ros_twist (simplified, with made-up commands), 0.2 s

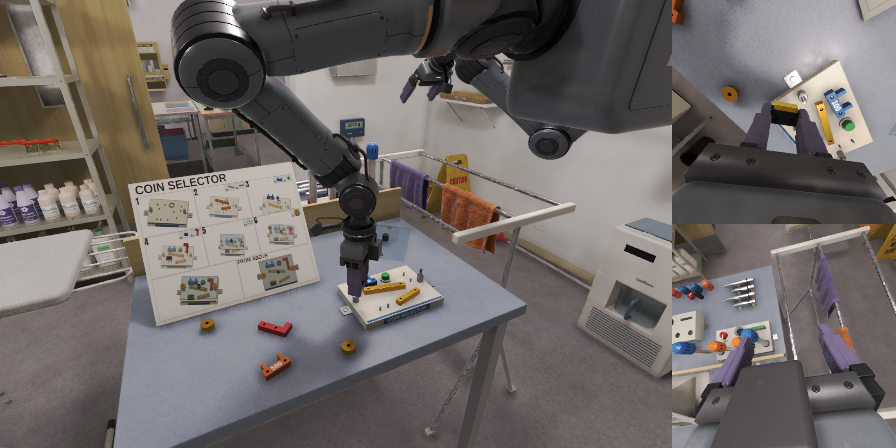R 607 -71 419, 70 0 -72, 0 -100 0, 94. L 186 349 95, 0 0 -100, 72 -70 0, 35. Base. Camera -359 627 547, 83 -35 -45, -39 -92 -2

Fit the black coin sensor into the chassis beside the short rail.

right_twist: {linear: {x: 0.000, y: 0.000, z: 0.000}, angular: {x: 0.00, y: 0.00, z: 0.00}}
right_gripper: {position: 0.094}
left_twist: {linear: {x: -0.036, y: -0.108, z: -0.012}, angular: {x: 0.00, y: 0.00, z: -1.45}}
left_gripper: {position: 0.000}
cmd_vel: {linear: {x: 0.000, y: 0.000}, angular: {z: 0.00}}
